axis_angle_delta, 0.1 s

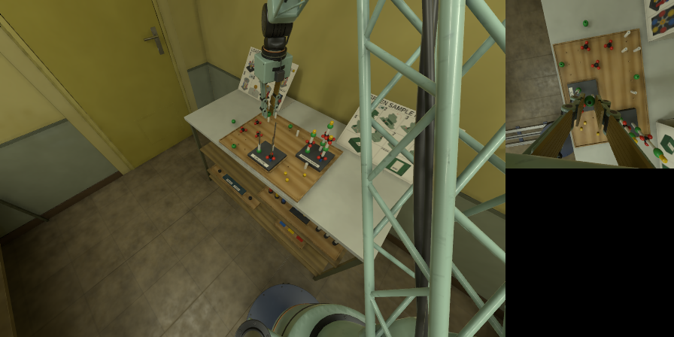R 730 476 268, 1 1 -100, 79 -61 0, 27. Base. Camera 47 241 784, 54 25 -80, 42 -91 0

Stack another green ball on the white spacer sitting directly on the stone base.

position: -0.4 -3.5 0.0; rotation: -0.81 0.59 -0.08 0.8; gripper: 2.2
base: 0.0 0.0 0.0
